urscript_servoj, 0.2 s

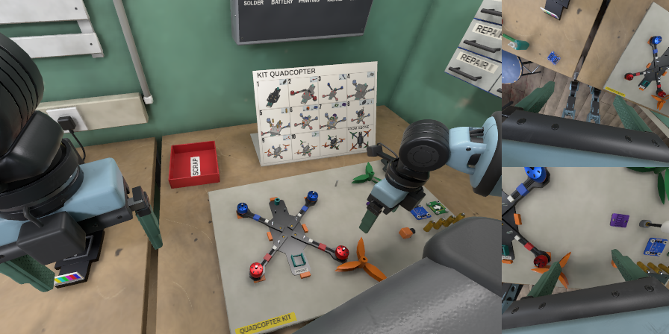R joints 90 92 -83 125 82 -78 25, 334 -444 907, 0 0 -100, 15 -99 0, 94. L joints 109 22 -65 119 -80 112 -82, 359 68 1097, 0 0 -100, 0 -100 0, 110. Torso joints 450. Base. Head -25 43. Camera 163 -35 1369, 66 -31 -68, -42 -91 0
servoj([1.5653, 1.6040, -1.4418, 2.1781, 1.4365, -1.3566, 0.4348]) # right
rq_move(37) # right
servoj([1.9034, 0.3885, -1.1406, 2.0693, -1.4006, 1.9506, -1.4350]) # left
rq_move(0) # left
set_torso([0.450])
set_base([0.000, 0.000, 0.0000])
set_head([-0.4350, 0.7522])

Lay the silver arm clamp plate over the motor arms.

servoj([1.6460, 1.7430, -1.5596, 2.1577, 1.4563, -1.3090, 0.3541]) # right
servoj([1.8969, 0.3894, -1.1450, 2.0691, -1.4054, 1.9479, -1.4377]) # left
set_torso([0.452])
set_base([0.000, 0.000, 0.0001])
